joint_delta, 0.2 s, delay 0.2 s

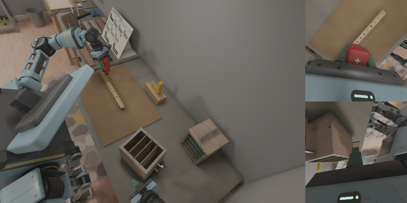R joints 141 91 -94 107 138 -92 105, 385 -380 167, -9 71 -70, -99 -13 0, 0. L joints 150 62 -96 92 112 -88 -27, 551 342 213, 17 -29 -94, -86 -50 0, 42. Torso joints 289. Base. Camera 314 -490 944, 39 47 -79, 85 -52 11

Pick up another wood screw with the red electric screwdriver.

R500500500500500500500501 L500504500509497499505490 B500500500
